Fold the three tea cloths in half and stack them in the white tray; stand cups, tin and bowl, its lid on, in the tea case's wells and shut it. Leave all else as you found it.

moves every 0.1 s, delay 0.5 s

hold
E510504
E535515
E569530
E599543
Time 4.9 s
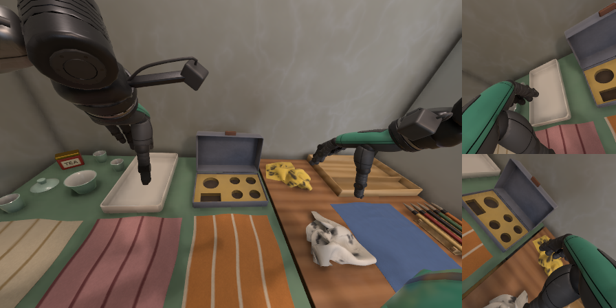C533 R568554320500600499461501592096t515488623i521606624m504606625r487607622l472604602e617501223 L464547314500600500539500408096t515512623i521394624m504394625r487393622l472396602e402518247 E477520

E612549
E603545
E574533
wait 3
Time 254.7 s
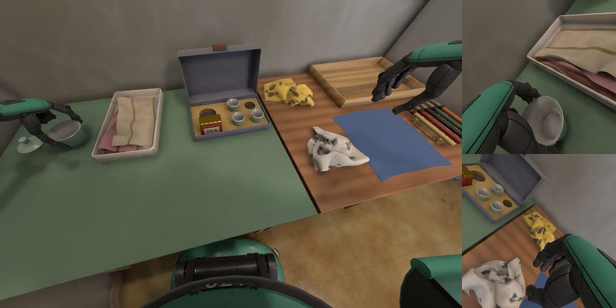C557 R589554320500600500456500590030t515524624i521569626m504570625r487570621l472572609e631528224 L376591329501600502481502402077t515497624i524405625m506405625r490460561l479460555e374529222 E496544

L504478501500502500500
L508481502500503500500t500487500r499499499l500499499
L516483504500505500500
L524484505500505500500
L531485507500505500500r500499499
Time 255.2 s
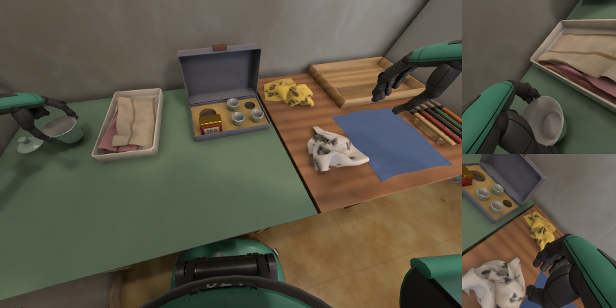C557 R589554320500600500456500590030t515524624i521569626m504570625r487570621l472572609e631528224 L376584329501600502480502402077t515497624i524405625m506405625r491460558l479459552e374529222 E496544

L535488507500505500500
L536492508500506500500
L535495507500506500500
L535497508500505500500
L535497508500505500500
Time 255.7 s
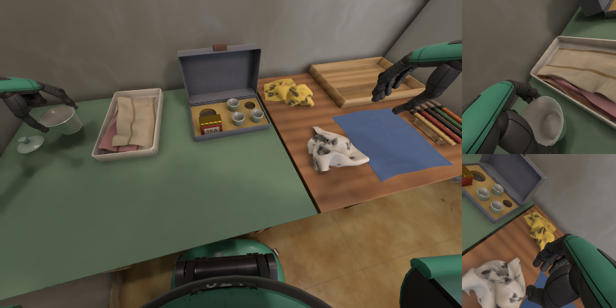C557 R589554320500600500456500590030t515524624i521569626m504570625r487570621l472572609e631528224 L385576331501600502473502404077t515497624i524405625m506405625r490459557l478458552e374528224 E496544

L537498509500505500500
L537498509500506500500
L538498509500506499500e503496519
L539498508500506499500e504495519
L539497509500505500500e506498523
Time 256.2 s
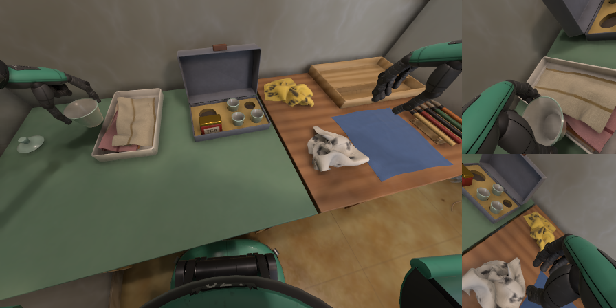C557 R589554320500600500456500590030t515524624i521569626m504570625r487570621l472572609e631528224 L403574335501600502464502407077t515497624i524405625m506405625r490458556l478458551e375528230 E496544

L540499509500505500500e507501524
L540499510501505500500e508500524
L539499509501506500500e509499525
L539499509500506500500e510499525
L538499510500506500500e511499525
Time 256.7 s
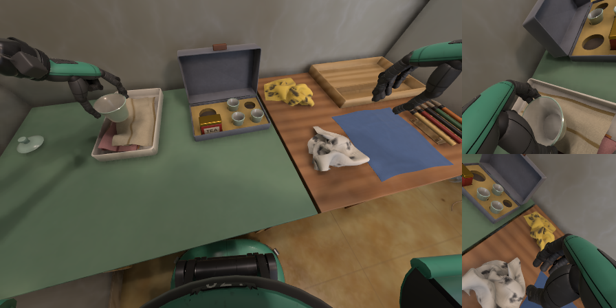C557 R589554320500600500456500590030t515524624i521569626m504570625r487570621l472572609e631528224 L422573340501600501455501411077t515497624i524405625m506405625r490458556l478458551e377527240 E496544

L538498511500505500500
L537500510500504500500
L536500510500504499500
L535501510501504499500
L534501510501504500500
